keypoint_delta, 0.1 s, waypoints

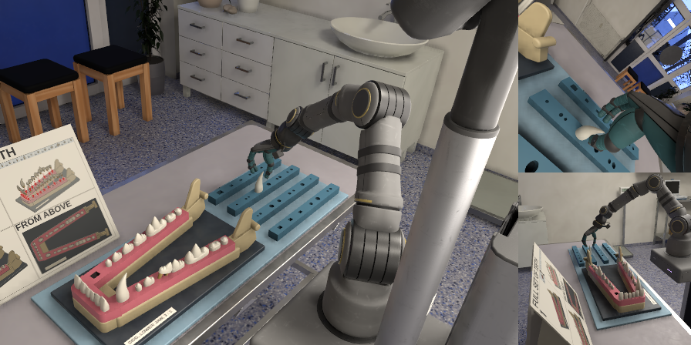R 50 703 1099, 0 100 0, -77 0 64, 31, tips 12 18 104, 20 61 105, 6 61 105. Base. Camera 1608, 4 54 84, 100 -7 0

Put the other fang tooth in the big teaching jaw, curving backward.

R499540500504500497497500503t500500500i500499500m500500500 B499500501
